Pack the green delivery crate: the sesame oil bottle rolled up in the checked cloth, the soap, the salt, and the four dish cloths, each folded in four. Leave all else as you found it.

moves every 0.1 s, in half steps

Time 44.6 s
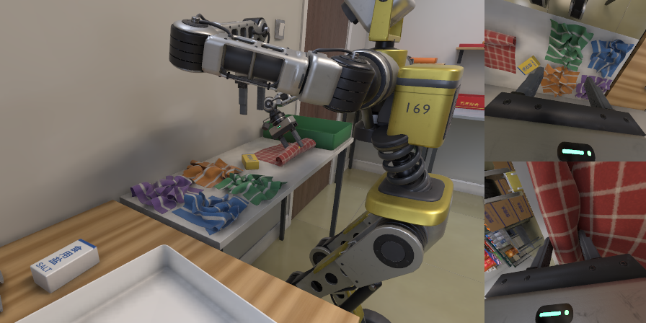C521 R559601540552578464437563545049e595526554 L510547465500600500442500418079e478503401

hold
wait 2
R501498499
R503498497499500499510
R504498499499500499504
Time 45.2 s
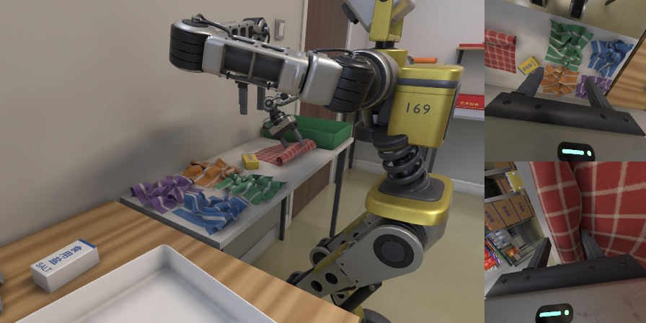C521 R559600540552577464437563545058e595526554 L510547465500600500442500418079e478503401

R504502499500500503512
R504500499501502504500
R503496497504502507518
R501506499512500516500
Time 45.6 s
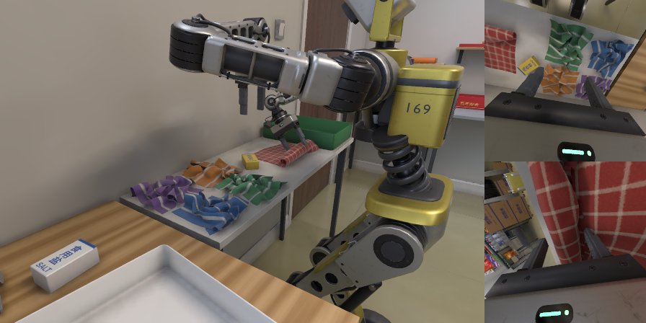C521 R560600540548580465434559546070e598525554 L510547465500600500442500418079e478503401

R499506501520500525500
R497502503521500530500e548474511
R497500503521500530503
R497500503521500530500
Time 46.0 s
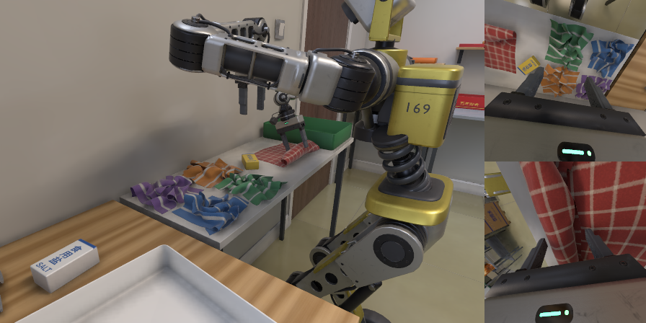C521 R560601540530593479424536554074e608520557 L510547465500600500442500418079e478503401

R497500503520500528500
R497500503520500528500
R497502503520500528500
R496502504520500528500
